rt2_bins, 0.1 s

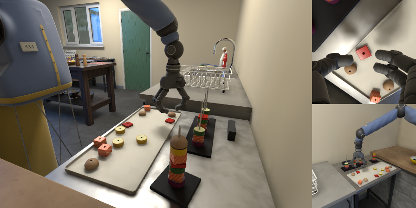R 813 14 63, 0 0 -100, -80 -59 0, 41, tips 0 -33 158, 15 31 160, -15 31 160. Camera 917 -664 340, -24 91 -34, 97 25 1

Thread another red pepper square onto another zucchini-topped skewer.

0 126 129 125 128 128 152 186 128 128 128 128 128 128 128 128 128
